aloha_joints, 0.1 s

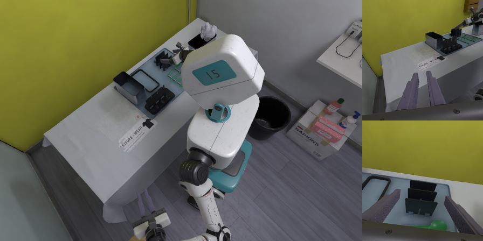R joints 11 52 -8 106 -155 57 37, 596 -457 882, 80 -19 -57, -23 -97 0, 110. L joints -45 23 96 130 -52 97 -45, 206 399 1047, 73 -53 -44, -59 -81 0, 20. Torso joints 333. Base. Camera -19 447 1990, 24 -40 -88, -88 -48 -1
[-0.779, 0.406, 1.669, 2.263, -0.910, 1.696, -0.784, 0.16, 0.189, 0.913, -0.147, 1.847, -2.713, 0.992, 0.649, 0.86, 0.333, 0.000, 0.000, 0.000]

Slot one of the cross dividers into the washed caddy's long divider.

[-0.779, 0.406, 1.669, 2.263, -0.910, 1.696, -0.784, 0.16, 0.187, 0.912, -0.147, 1.846, -2.715, 0.990, 0.649, 0.86, 0.333, 0.000, 0.000, 0.000]
